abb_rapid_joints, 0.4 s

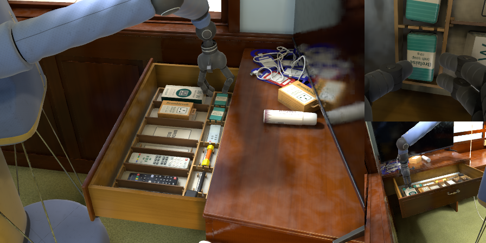R joints 105 -5 -124 82 -58 11 15, 810 179 760, 14 -3 -99, -94 30 -14, 33, tips 0 -28 177, 15 27 178, -15 27 178. Torso joints 597. Base. Camera 589 -1397 1823, 4 79 -61, 99 -9 -7
MoveAbsJ [104.8,-4.7,-124.3,82.4,-58.2,10.7,15.4], vmax, fine, tool0;
g_MoveTo 32.5;
Set_thumb [0.0,-28.1,176.6];
Set_index [15.2,27.0,178.0];
Set_middle [-15.2,26.8,178.2];
Set_torso [597.1];
Set_base [0.0,0.0,0.0];

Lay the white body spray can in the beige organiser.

MoveAbsJ [109.8,-3.7,-121.9,84.9,-60.8,14.5,18.0], vmax, fine, tool0;
g_MoveTo 33.2;
Set_thumb [0.0,-28.4,176.7];
Set_index [15.2,27.4,178.3];
Set_middle [-15.2,27.2,178.5];
